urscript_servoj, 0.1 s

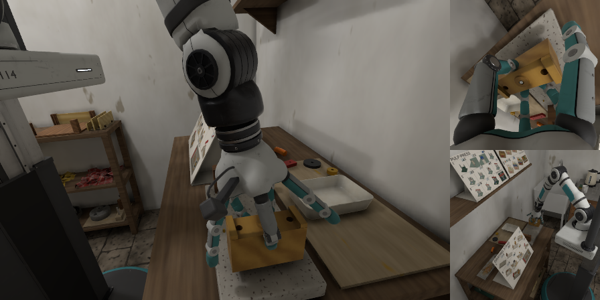R joints 15 49 107 14 13 -132, 592 -130 112, 21 0 -98, -23 97 -5, 43, tips 0 -31 147, 89 -29 145, 17 23 146, -17 22 146, -100 -32 140. Torso joints 840. Base. Camera 563 -387 361, -9 91 -40, 100 8 -6
servoj([0.2651, 0.8496, 1.8651, 0.2414, 0.2219, -2.2993])
rq_move(186)
set_thumb([0.000, -0.031, 0.147])
set_index([0.089, -0.029, 0.145])
set_middle([0.017, 0.023, 0.146])
set_ring([-0.017, 0.022, 0.146])
set_little([-0.100, -0.032, 0.140])
set_torso([0.840])
set_base([0.000, 0.000, 0.0000])

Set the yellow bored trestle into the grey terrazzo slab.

servoj([0.2659, 0.8760, 1.8549, 0.2603, 0.2054, -2.3190])
rq_move(211)
set_thumb([0.000, -0.006, 0.134])
set_middle([0.021, 0.005, 0.140])
set_ring([-0.021, 0.005, 0.140])
set_little([-0.100, -0.033, 0.140])
set_base([0.000, 0.000, 0.0001])
